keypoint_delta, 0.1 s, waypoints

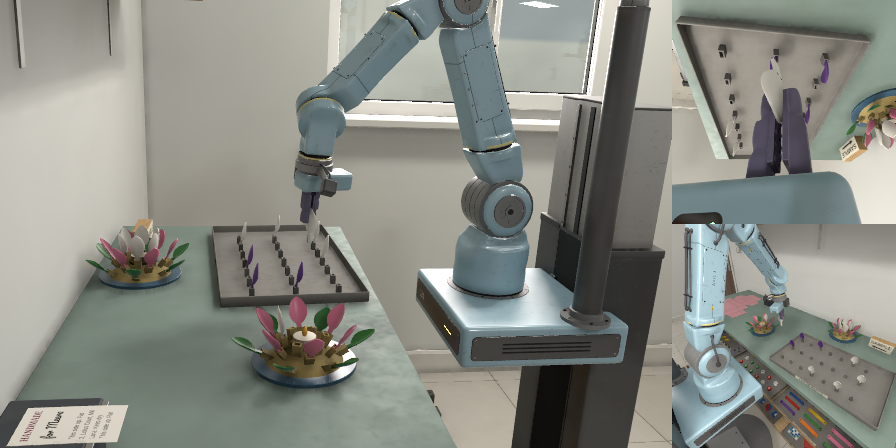R -40 318 1196, -9 99 7, -85 -4 -53, 3. Base. Camera 508, 1 27 96, 100 -4 0

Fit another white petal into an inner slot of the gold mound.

R495500435499499499509501500 B500501500
